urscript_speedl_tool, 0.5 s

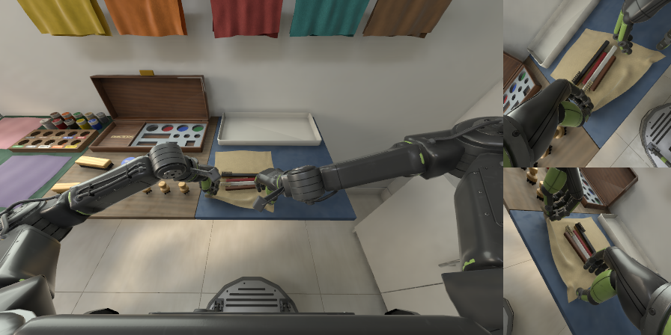R 46 477 297, -1 100 4, -50 -4 86, 42, tips 15 18 124, 21 75 125, 4 75 125, -12 76 122, -27 78 109. L -133 479 305, -1 98 -20, -35 -19 -92, 0, tips 15 -50 120, 22 -55 125, 5 -54 124, -13 -52 121, -28 -53 109. Base. Head 0 49. Camera 1328, 0 75 66, 100 0 0

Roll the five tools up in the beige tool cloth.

speedl(in_tool([0.000, -0.001, 0.007, 0.00, 0.00, 0.00]), a=5) # right
rq_move(144) # right
set_thumb([0.000, 0.000, 0.000]) # right
set_index([0.000, 0.000, 0.000]) # right
set_middle([0.000, 0.000, 0.000]) # right
set_ring([0.000, 0.000, 0.000]) # right
set_little([0.000, 0.000, 0.000]) # right
speedl(in_tool([0.000, 0.000, 0.000, 0.00, 0.00, 0.00]), a=5) # left
rq_move(255) # left
set_thumb([0.000, 0.000, 0.000]) # left
set_index([0.000, 0.000, 0.000]) # left
set_middle([0.000, 0.000, 0.000]) # left
set_ring([0.000, 0.000, 0.000]) # left
set_little([0.000, 0.000, 0.000]) # left
set_base([0.000, 0.000, 0.000])
set_head([0.00, 0.00])
